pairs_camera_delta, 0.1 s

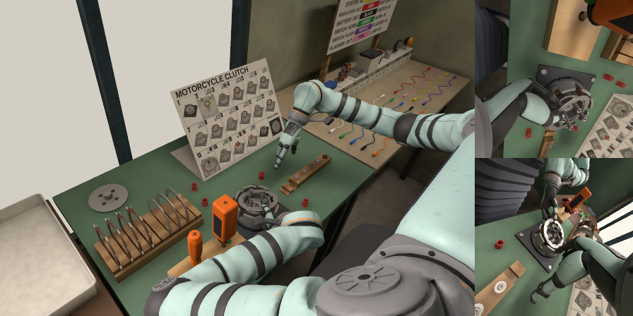R 146 2 923, -5 76 65, -65 46 -60, 57, tips 13 -8 104, 13 87 105, 5 36 63. L 70 141 805, -27 -52 81, 2 -85 -53, 3, tips 12 -28 104, 20 -44 106, 5 -43 103. Base. Camera 709, 6 -76 -65

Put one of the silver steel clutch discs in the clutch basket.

R: position x=+0 y=+0 z=+0 grip=-1 thumb thumb_x=+0 thumb_y=+0 thumb_z=+0 index index_x=+0 index_y=+0 index_z=+0 middle middle_x=+0 middle_y=+0 middle_z=+0 | L: position x=+0 y=+0 z=+1 grip=+19 thumb thumb_x=+1 thumb_y=+6 thumb_z=+0 index index_x=+0 index_y=-11 index_z=+0 middle middle_x=+0 middle_y=-17 middle_z=+2 | base forward=+0 left=+0 turn_left=+0.0
